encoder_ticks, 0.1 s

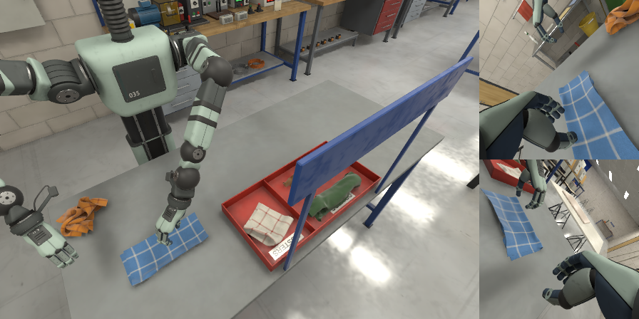R joints 151 54 -20 116 -5 3 -71, 431 -382 130, 0 0 -100, 95 31 0, 27, tips 13 20 105, 18 59 105, 3 59 105, -11 59 102. L joints 101 -8 41 74 7 -10 -63, 506 -131 84, -1 0 -100, -34 94 1, 36, tips 13 -15 104, 18 -64 106, 4 -64 105, -10 -64 102. Torso joints 836. Base. Camera 922 -155 770, -58 39 -72, 57 82 -1
3764,2658,1824,3372,1989,2078,1236,27,13,20,105,18,59,105,3,59,105,-11,59,102,3201,1957,2518,2887,2133,1939,1331,36,13,-15,104,18,-64,106,4,-64,105,-10,-64,102,836,0,0,2048

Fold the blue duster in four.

3799,2657,1781,3375,1975,2046,1208,27,13,20,105,17,59,105,3,60,105,-11,59,102,3185,1935,2502,2834,2094,1866,1272,36,13,-15,104,18,-64,106,4,-64,105,-10,-64,102,836,0,0,2048
